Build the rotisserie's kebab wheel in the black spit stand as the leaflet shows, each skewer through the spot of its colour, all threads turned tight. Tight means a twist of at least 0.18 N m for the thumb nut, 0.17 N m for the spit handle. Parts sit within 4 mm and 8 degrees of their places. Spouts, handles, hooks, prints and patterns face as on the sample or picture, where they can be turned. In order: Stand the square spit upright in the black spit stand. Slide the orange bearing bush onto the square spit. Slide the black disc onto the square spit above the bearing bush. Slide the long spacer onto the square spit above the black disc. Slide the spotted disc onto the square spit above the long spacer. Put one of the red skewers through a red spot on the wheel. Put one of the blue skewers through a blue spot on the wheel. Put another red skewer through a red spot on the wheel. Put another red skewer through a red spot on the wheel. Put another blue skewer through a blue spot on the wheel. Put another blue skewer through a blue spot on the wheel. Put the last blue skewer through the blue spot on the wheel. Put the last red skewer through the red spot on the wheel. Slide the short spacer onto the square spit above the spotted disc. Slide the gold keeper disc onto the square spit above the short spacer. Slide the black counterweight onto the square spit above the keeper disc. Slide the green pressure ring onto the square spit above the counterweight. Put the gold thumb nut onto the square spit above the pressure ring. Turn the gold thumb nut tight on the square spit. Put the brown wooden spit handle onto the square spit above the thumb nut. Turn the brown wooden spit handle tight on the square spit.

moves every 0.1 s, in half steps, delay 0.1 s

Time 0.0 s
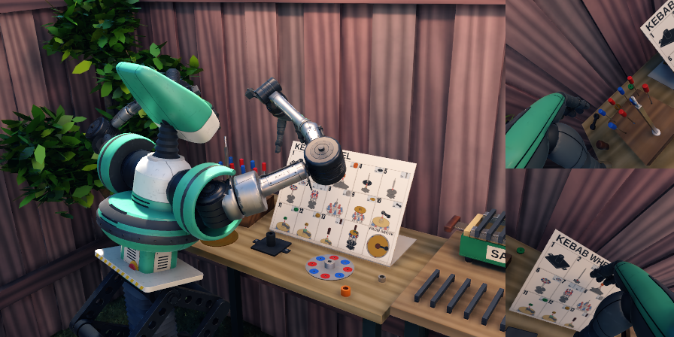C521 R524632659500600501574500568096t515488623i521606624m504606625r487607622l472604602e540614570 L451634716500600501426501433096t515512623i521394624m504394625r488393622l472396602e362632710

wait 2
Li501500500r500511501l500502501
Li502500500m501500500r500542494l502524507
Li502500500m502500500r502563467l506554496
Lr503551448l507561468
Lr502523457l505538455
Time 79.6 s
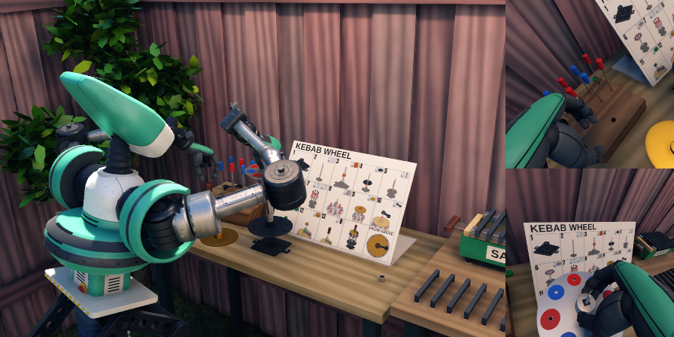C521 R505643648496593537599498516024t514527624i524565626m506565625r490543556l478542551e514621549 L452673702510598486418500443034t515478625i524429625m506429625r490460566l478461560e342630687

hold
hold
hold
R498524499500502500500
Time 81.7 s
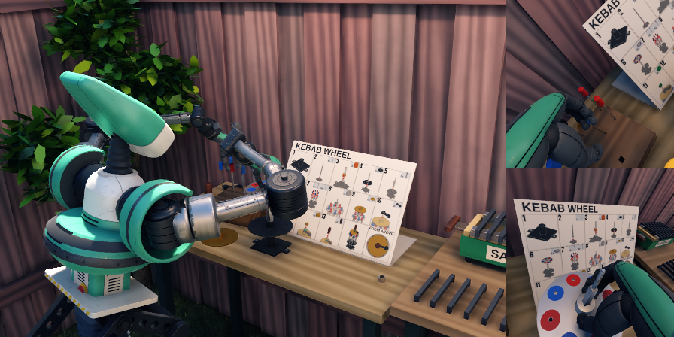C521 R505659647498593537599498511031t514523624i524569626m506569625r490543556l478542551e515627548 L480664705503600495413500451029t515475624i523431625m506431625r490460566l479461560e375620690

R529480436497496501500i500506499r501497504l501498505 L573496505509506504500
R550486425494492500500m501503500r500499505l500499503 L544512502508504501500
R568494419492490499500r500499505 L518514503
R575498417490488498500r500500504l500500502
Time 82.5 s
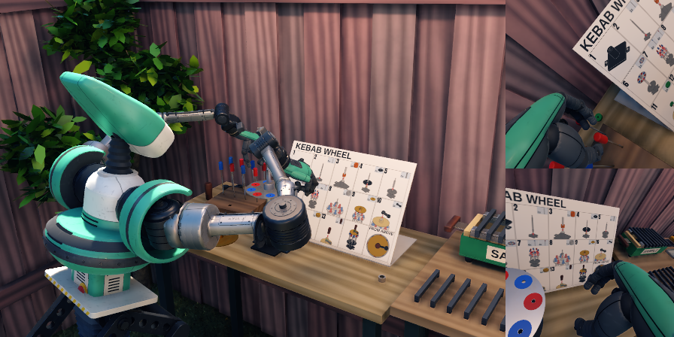C521 R529655616495596528597498524045t515517624i524576625m507577625r490540566l478540557e511630510 L493664706501600501411501455029t515475624i523431625m506431625r490460566l479461560e386620688

R582500416490488498500
R579500417490488498500l501500501
R580500415490488498500
R577498418492488499500l501499501
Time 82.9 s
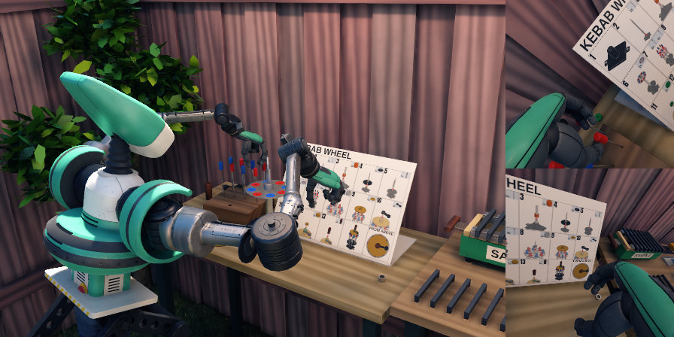C521 R546655598494598521595499532045t515517624i524576625m507577625r490540566l479540559e505633499 L493664706501600501411501455029t515475624i523431625m506431625r490460566l479461560e386620688

R562498434494490498500
R544498453494494498500
R522500476496496499500
R507500492
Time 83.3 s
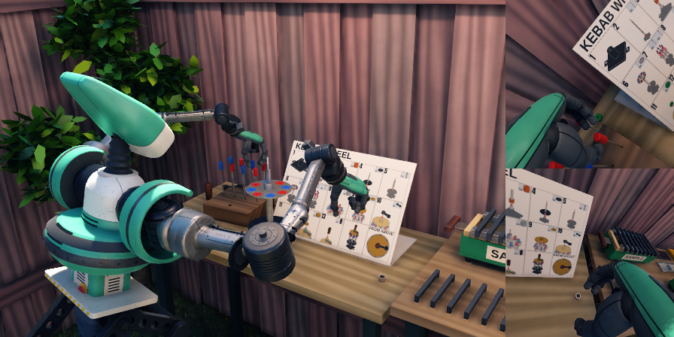C521 R558655585493598517593500538045t515517624i524576625m507577625r490540566l479539560e502634495 L493664706501600501411501455029t515475624i523431625m506431625r490460566l479461560e386620688

R500500500
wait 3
R499500502
hold
hold
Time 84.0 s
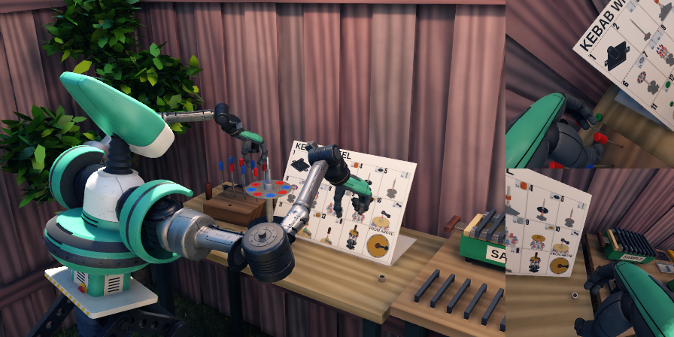C521 R558656585493598516592500538045t515517624i524576625m507577625r490540566l479539560e502634495 L493664706501600501411501455029t515475624i523431625m506431625r490460566l479461560e386620688

hold
L500514500t500495500i500504500m500505500
L500528500
L500536500t500495500i500504500m500505500
L499530502t500496500i500504500m500505500
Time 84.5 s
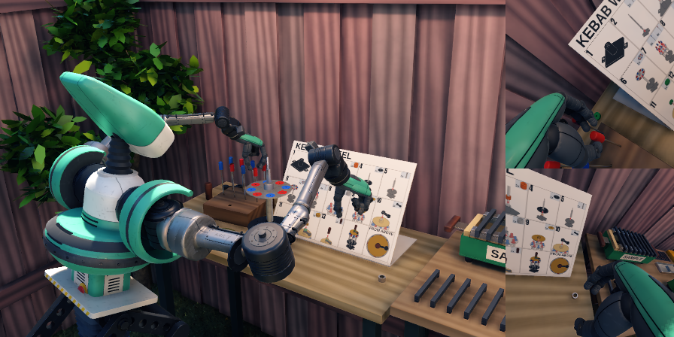C521 R558656585493598516592500538045t515517624i524576625m507577625r490540566l479539560e502634495 L494668706501600501411501455020t515471624i523435625m506436625r490460566l479461560e386622689

L500518500t500496500i500504500m500505500
Lt500496500i500504500m500505500
Lt500496500i500504500m500505500
Lt499500500i500504500m500501500
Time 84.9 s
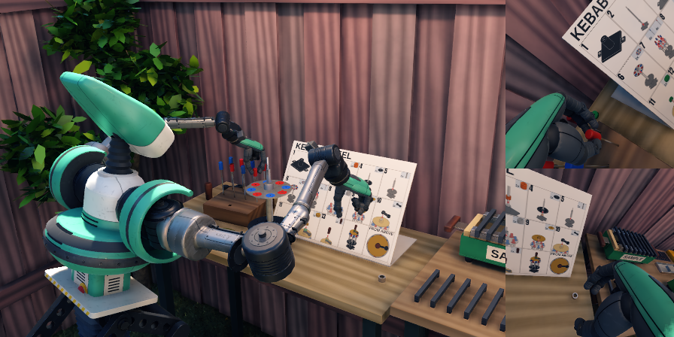C521 R558656585493598516592500538045t515517624i524576625m507577625r490540566l479539560e502634495 L494671706501600501411501455012t515467625i524440625m506441626r490460566l479461560e386623689

Li500505500
Li500505500
Lt500493499i498503499m499505498
Lt500492499i498504499
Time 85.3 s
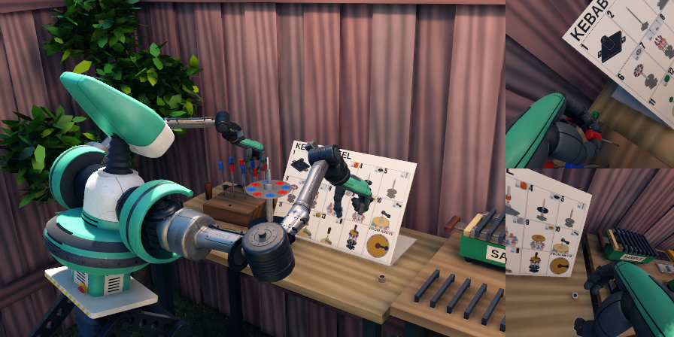C521 R558656585493598516592500538045t515517624i524576625m507577625r490540566l479539560e502634495 L494671706501600501411501455010t515468625i523444625m506441626r490460566l479461560e386623689

Lt500491499i498505498
Lt500489498
Lt500488497
Li499506498
